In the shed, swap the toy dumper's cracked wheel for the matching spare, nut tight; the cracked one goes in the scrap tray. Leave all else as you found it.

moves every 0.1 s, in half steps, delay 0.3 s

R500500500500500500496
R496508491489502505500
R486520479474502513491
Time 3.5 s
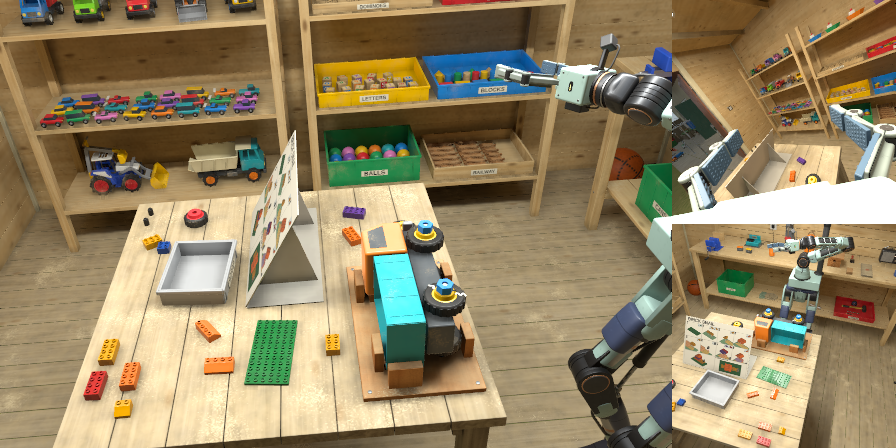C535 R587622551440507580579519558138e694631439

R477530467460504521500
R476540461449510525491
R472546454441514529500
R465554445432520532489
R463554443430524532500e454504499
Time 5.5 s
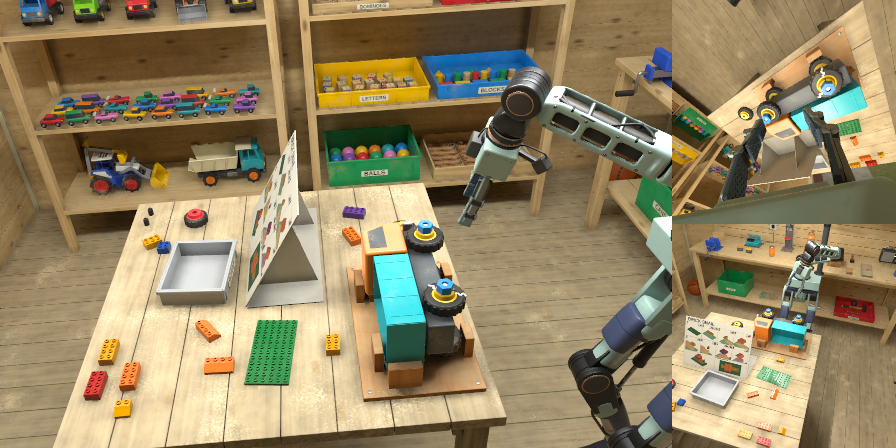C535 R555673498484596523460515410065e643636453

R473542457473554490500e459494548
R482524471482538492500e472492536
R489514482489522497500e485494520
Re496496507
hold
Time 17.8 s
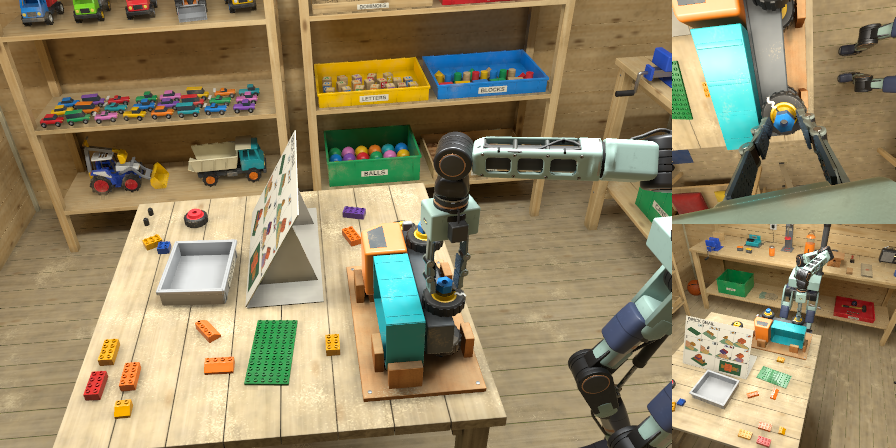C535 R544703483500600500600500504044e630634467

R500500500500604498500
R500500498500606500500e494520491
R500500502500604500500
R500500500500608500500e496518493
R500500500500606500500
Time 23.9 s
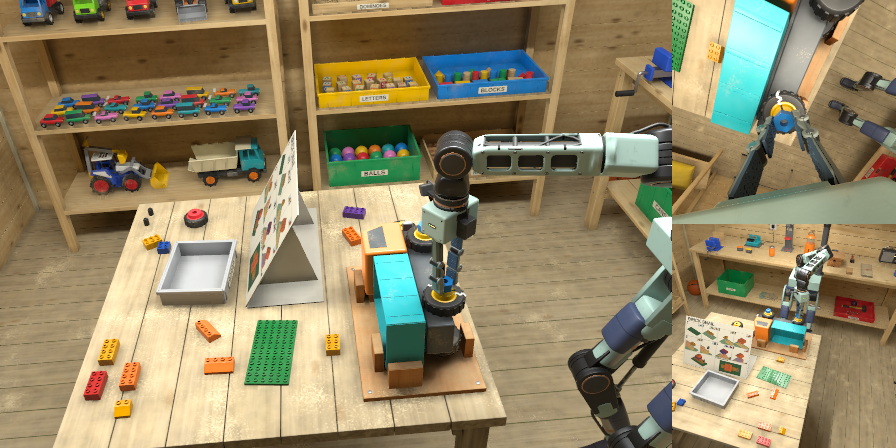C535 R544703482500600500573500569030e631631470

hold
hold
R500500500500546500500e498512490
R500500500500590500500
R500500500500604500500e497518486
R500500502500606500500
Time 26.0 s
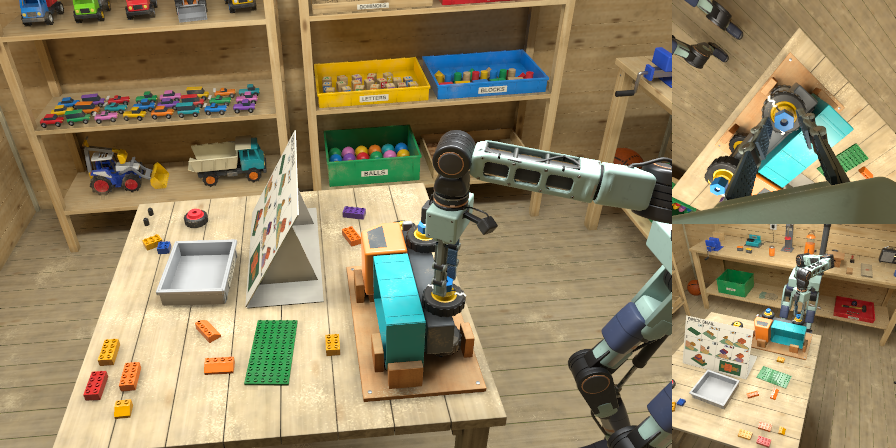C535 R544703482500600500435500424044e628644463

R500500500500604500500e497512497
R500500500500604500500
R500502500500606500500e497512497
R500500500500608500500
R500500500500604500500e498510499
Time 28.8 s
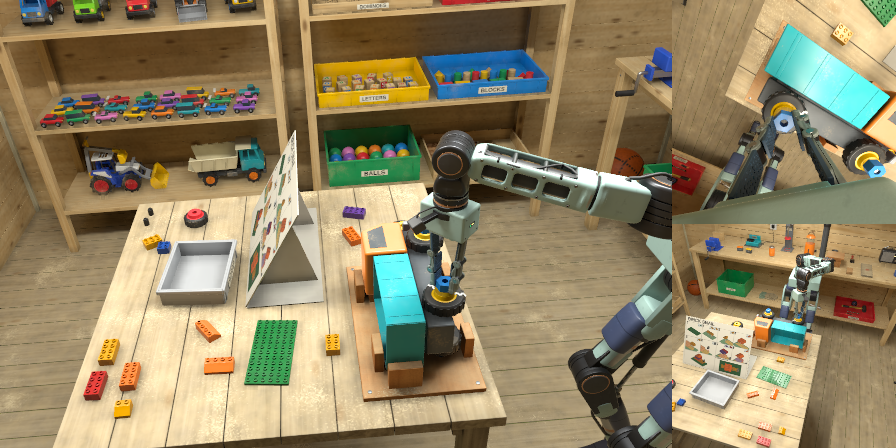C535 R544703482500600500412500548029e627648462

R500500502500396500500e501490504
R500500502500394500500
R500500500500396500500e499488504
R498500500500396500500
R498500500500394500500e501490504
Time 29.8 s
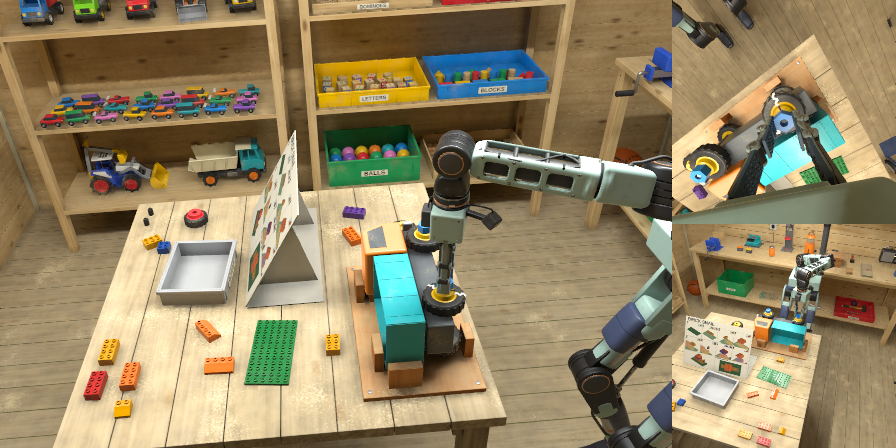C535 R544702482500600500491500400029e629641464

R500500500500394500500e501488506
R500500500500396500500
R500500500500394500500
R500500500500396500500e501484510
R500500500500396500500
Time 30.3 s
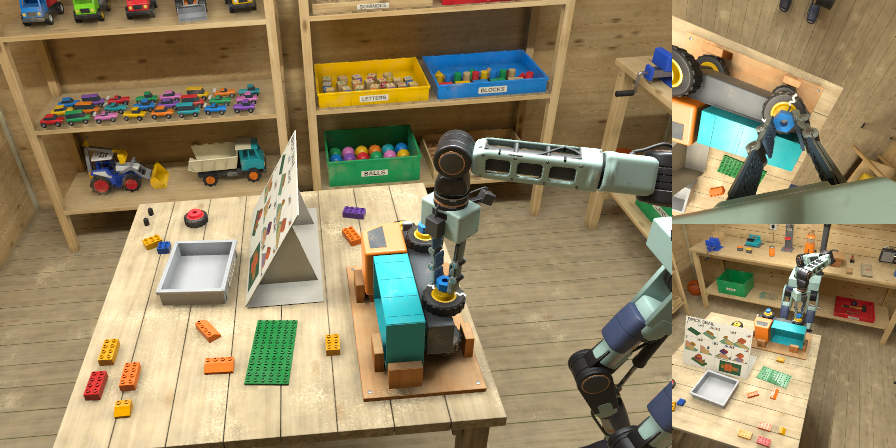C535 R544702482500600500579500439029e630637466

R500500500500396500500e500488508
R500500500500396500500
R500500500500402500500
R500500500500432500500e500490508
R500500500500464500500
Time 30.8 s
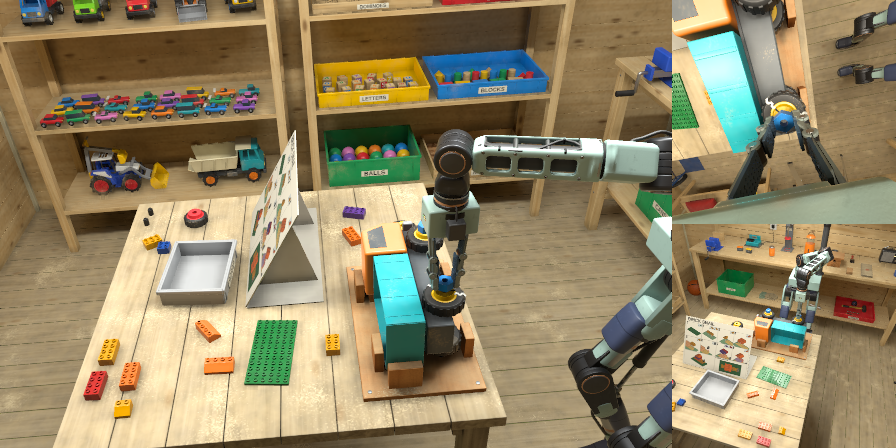C535 R544702482500600500594500533029e630632468

R500496500500488500500
R500492500
R500488500500500500500
R500486500
R500490500
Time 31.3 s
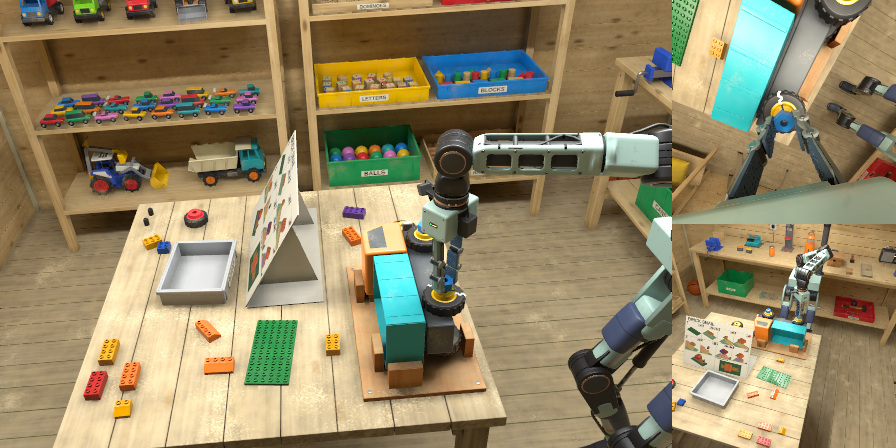C535 R544702482500600500572500570029e631631470

hold
hold
R492488508500502500500
R479480522500506500500
R454488547500512500500
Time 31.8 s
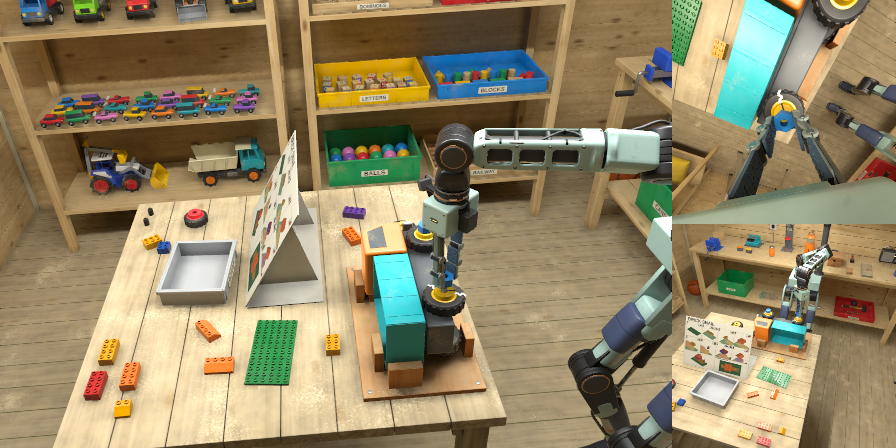C535 R544699482500600500572500570029e631630470

R432502567500516500500
R429510568498518500500
R435508562498518500500
R444512554499514502500
R455530542499510502500
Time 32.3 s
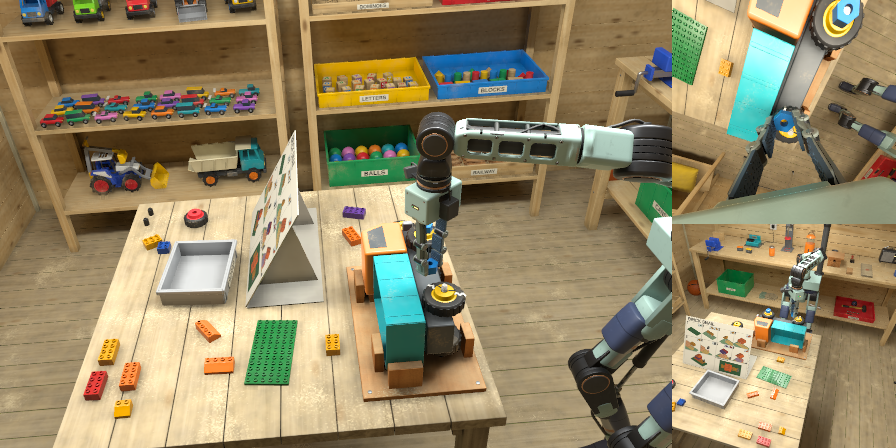C535 R532697493501600501578499562029e617637486

R472542526
R486544512500502500500
R494534501500500500526
R498518499
hold
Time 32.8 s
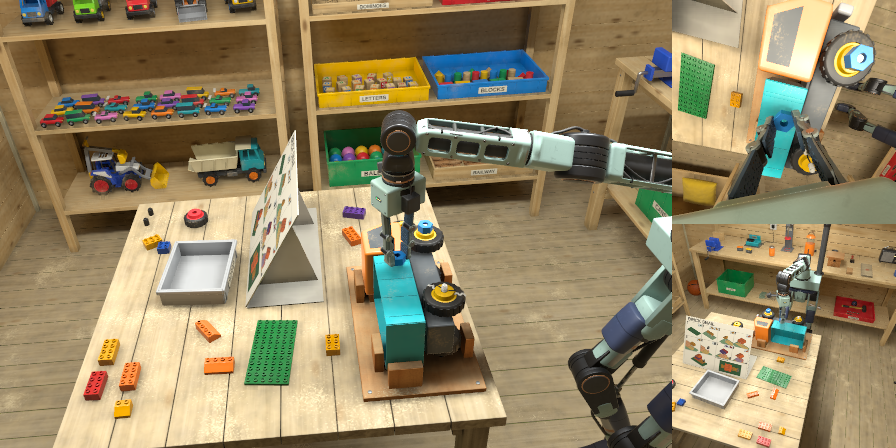C535 R521705505500600500584500554029e607650504

hold
hold
hold
hold
hold
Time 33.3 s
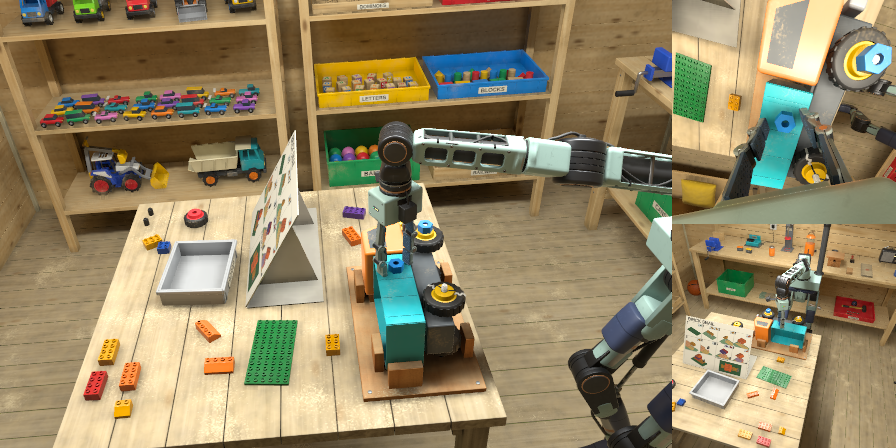C535 R520708505500600500584500554056e607651503

R500480500501496504500
R501460498504490507503
R510448489505482513500e534446431
R516450483506474517511e555434408
R522464480508466523500e571428399
R526482479511458526511
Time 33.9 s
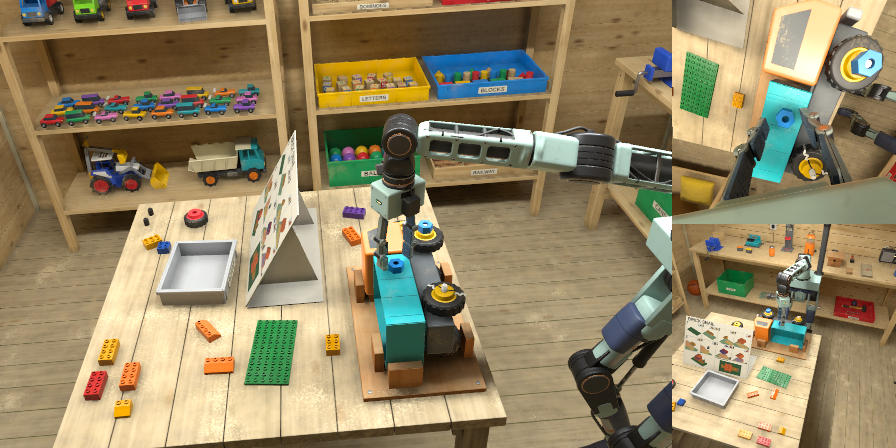C535 R521701504495600501579503561059e611644495

R529498476513454528500
R531502476513456526510e589424452
R530506480512462522500e581398517
R528506480509466520500e571390567
R527502475507464521508e562402589
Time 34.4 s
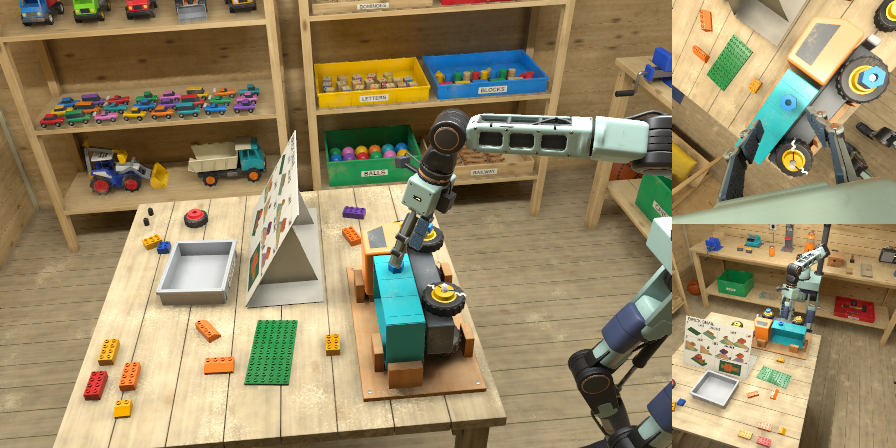C535 R528697498470595503548513587081e634623474

R527500470510462522500e554420600
R529500468511458526510e549434603
R532498465509454529500e544450600
R530498465509456527508e532466585
R527500468510460522500e524478570
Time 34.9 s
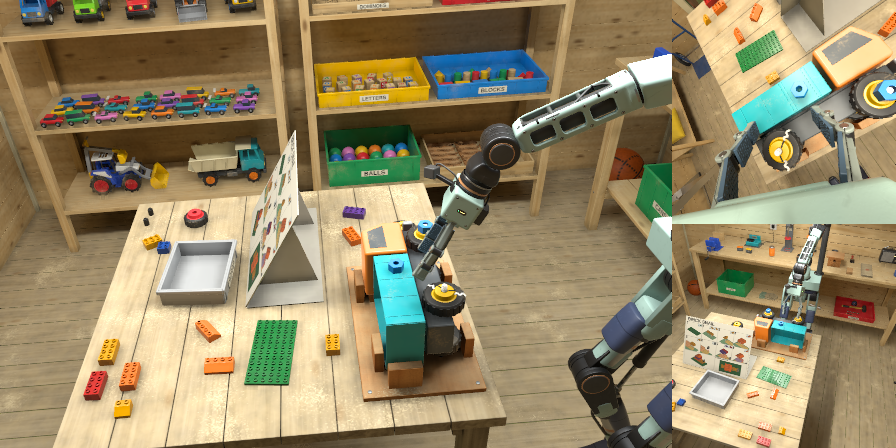C535 R536698491449586497512511599096e650599497

R524500473507466519504e516488554
R519502479504474516500
R514502484503482512500
R506502490501490504500
hold
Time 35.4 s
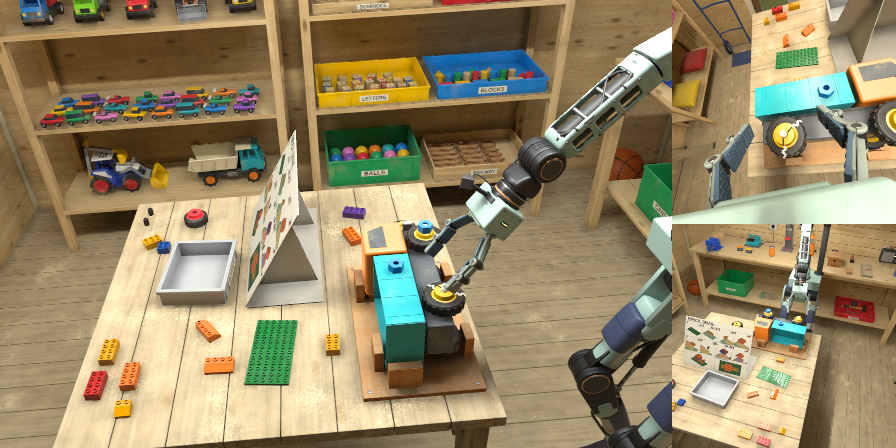C535 R543697484435574483476501597108e657593514

hold
R502500500500500500500
R502500500
R500500500
R498506500
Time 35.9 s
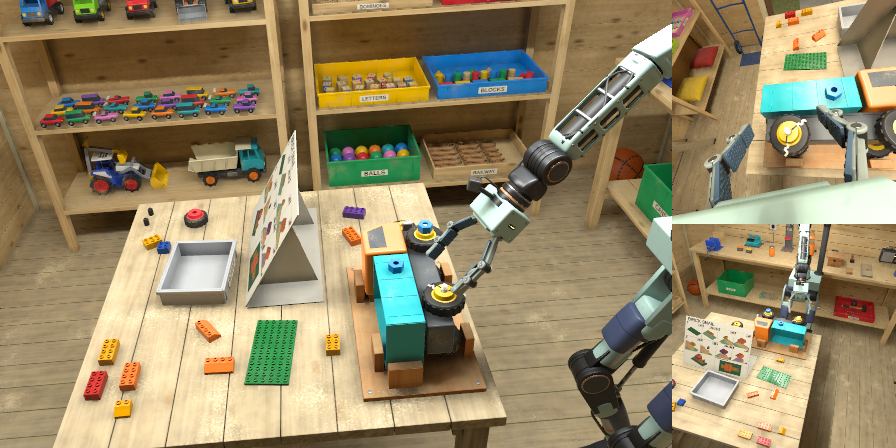C535 R544697482435573481472500596108e657593516

R500522500
R500540498
R500558498
R500562498
R500554500e471518468
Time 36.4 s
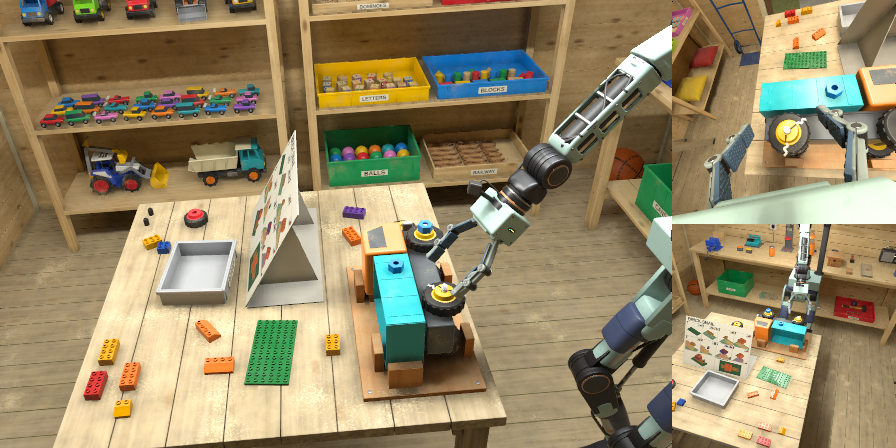C535 R544702482435573481472500596108e654594515

R500536500
R502516500
hold
hold
R500498498500500500465
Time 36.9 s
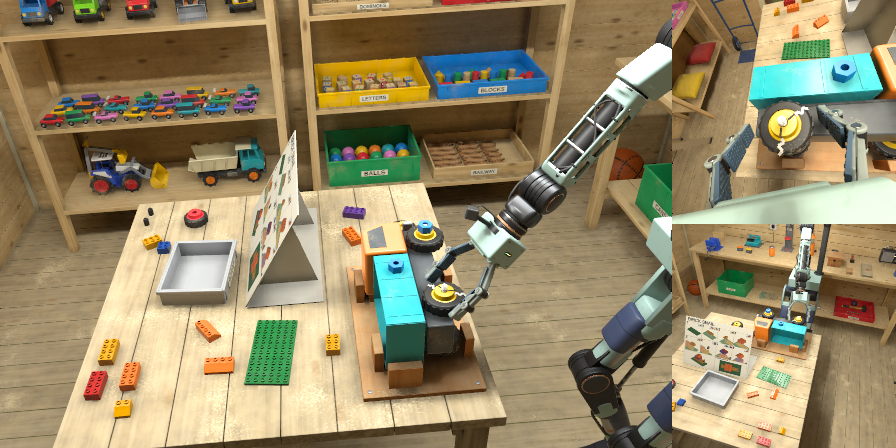C535 R544714482435573481472500596108e648598509

hold
hold
hold
hold
hold
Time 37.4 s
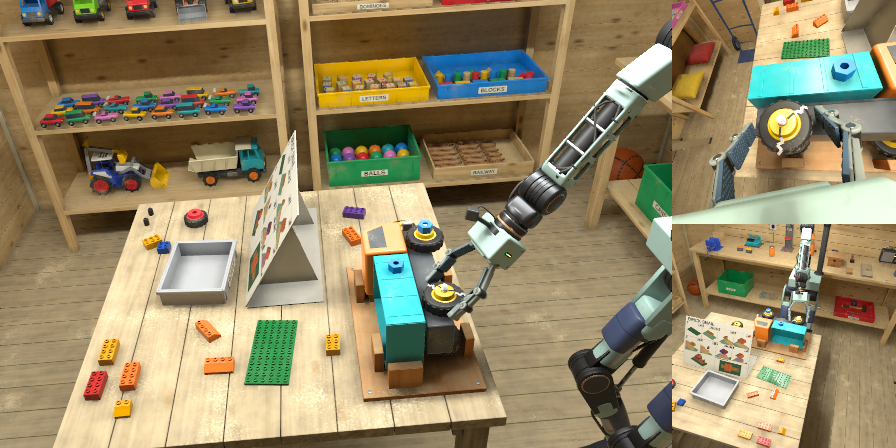C535 R544713482435573481472500596088e648598509

hold
hold
R500480500
R500456500
R500428500
R496408501500502500500
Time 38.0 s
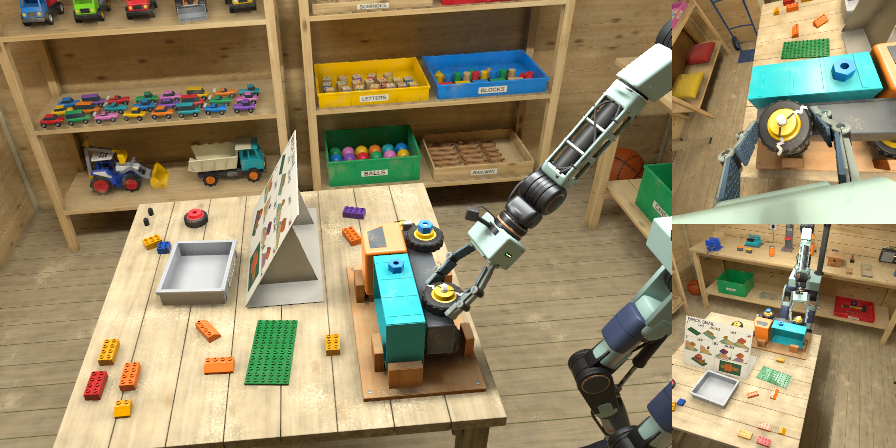C535 R544713482435573481472500596085e649597509

R479402505500508500500e532484545
R458408513500514500500
R445416518500518500500
R445422520498520500500
R459440519500516502500
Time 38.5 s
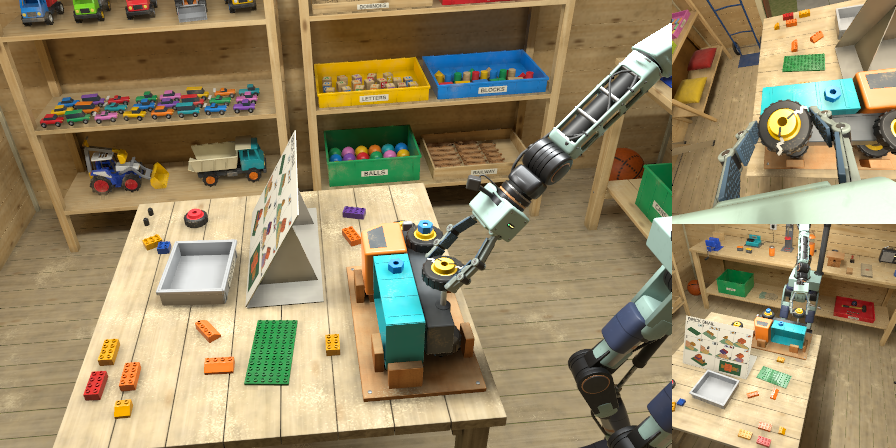C535 R541691483434573484476500597085e657593519

R473462515500510502500
R488482509
hold
hold
hold
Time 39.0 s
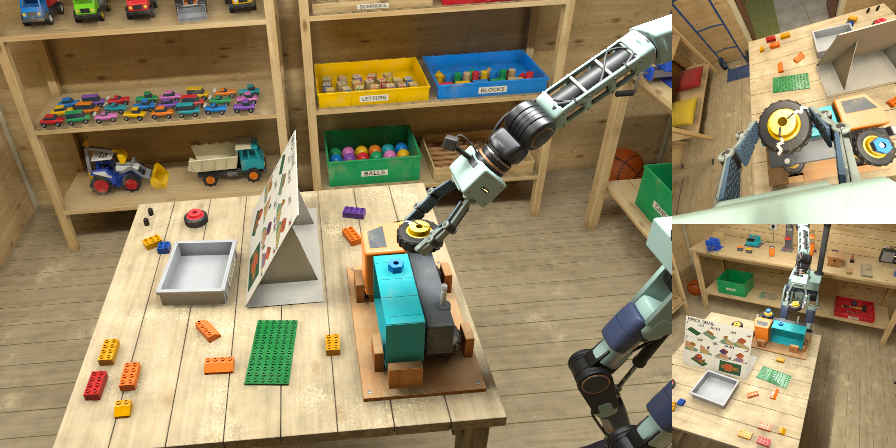C535 R530675488433573493490500599085e656593519

hold
B502502500
B506507500
B511512500
B515517500
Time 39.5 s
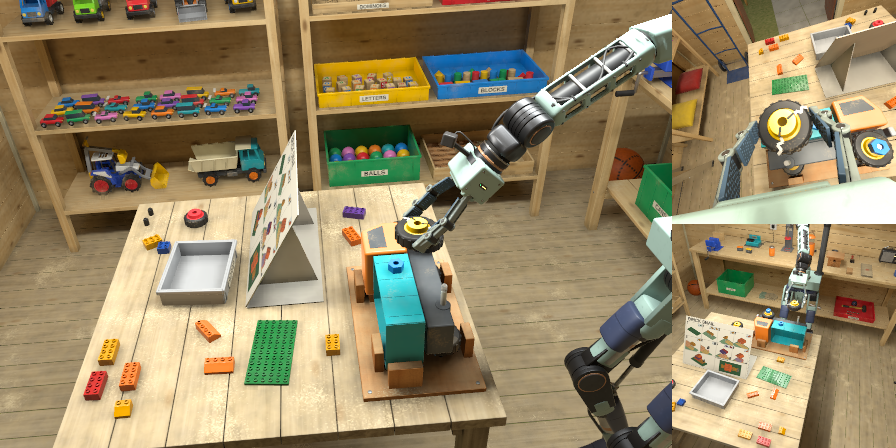C535 R530675488432573493489500599085e656593519

B519521500
B522524501
B525527501
B527531500
B530534500
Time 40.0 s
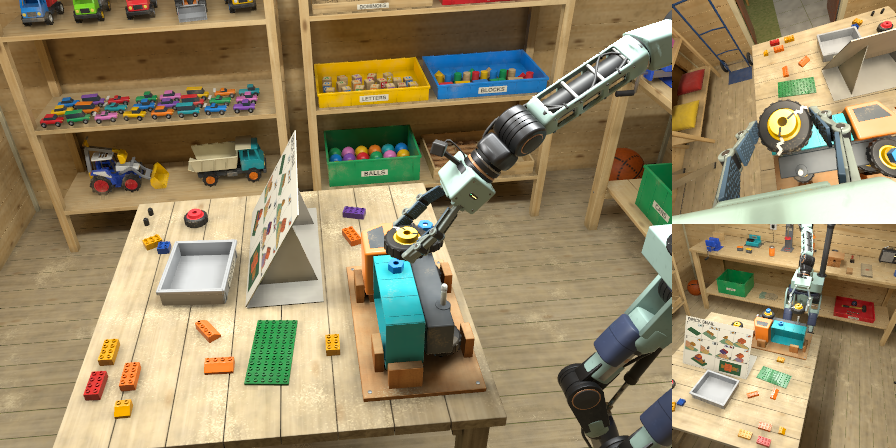C535 R522675477432573492489500599085e648593508

B532535501
B533536501
B533537500
B533537500
B532536501
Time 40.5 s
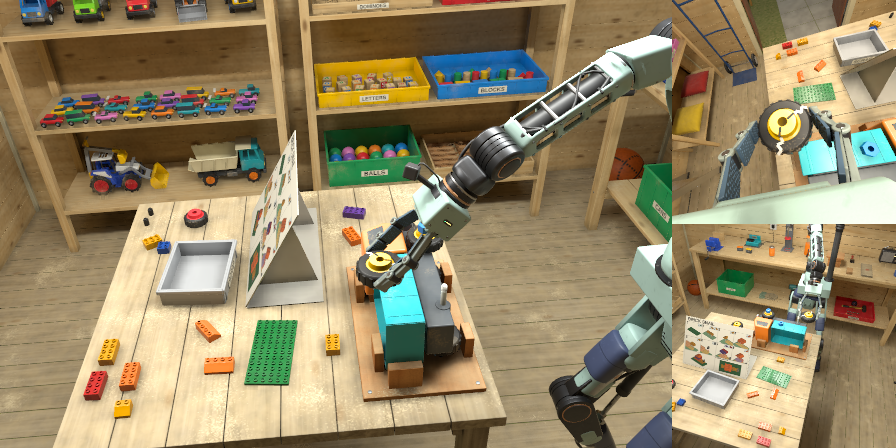C535 R507675457432573492489500599085e633593489

B531534501
B530533500
B527530500
B524527500
B521522500
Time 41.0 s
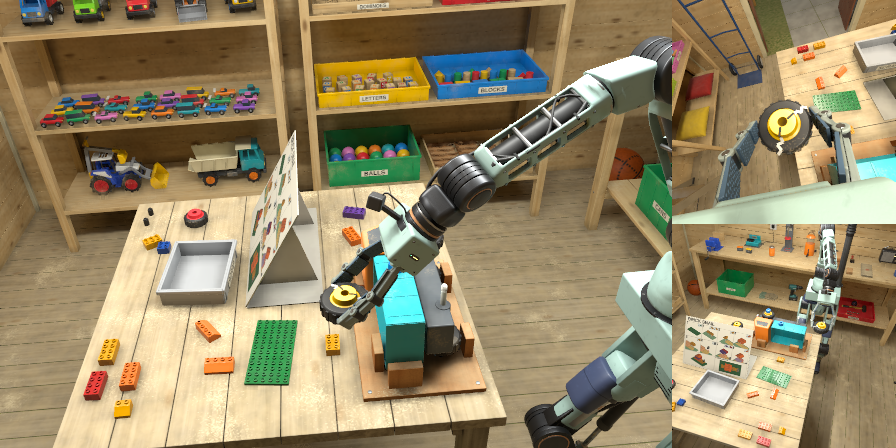C535 R491675435432573492489500599085e617593468

B517518500
B513514501
B509510501
B505506500
hold
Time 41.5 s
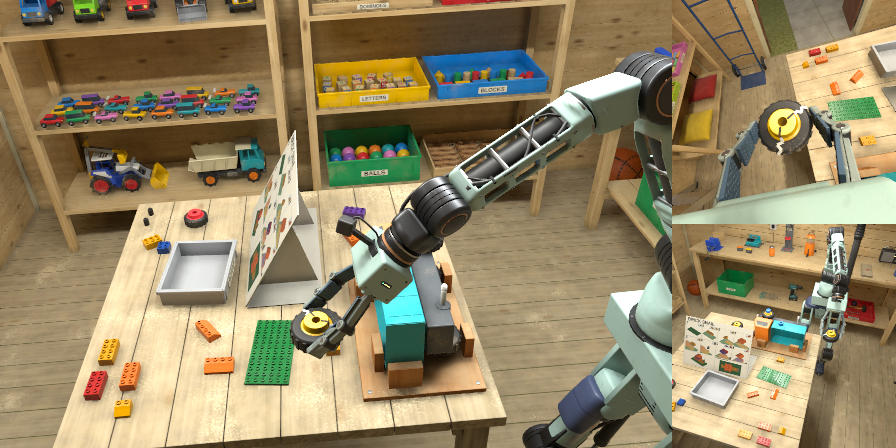C535 R482675422432573492489500599085e607593455

B500503497
B501508493
B502513490
B503516487
B503520485
